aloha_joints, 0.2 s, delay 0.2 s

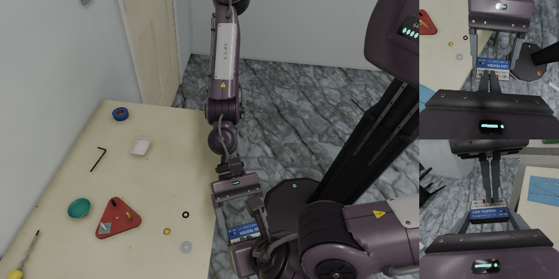R joints 76 37 -123 84 8 14 -108, 554 -16 119, 31 81 -51, 93 -36 -1, 84. L joints 91 10 -128 57 -37 45 42, 576 14 145, -19 -46 -87, -93 37 1, 4. Torso joints 854. Camera 759 113 698, -40 -51 -76, -80 60 1
[1.596, 0.175, -2.235, 0.988, -0.645, 0.789, 0.740, 0.03, 1.318, 0.647, -2.141, 1.471, 0.145, 0.244, -1.879, 0.77, 0.854]

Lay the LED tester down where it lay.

[1.586, 0.170, -2.238, 0.978, -0.641, 0.787, 0.737, 0.04, 1.317, 0.650, -2.141, 1.473, 0.148, 0.244, -1.881, 0.68, 0.854]
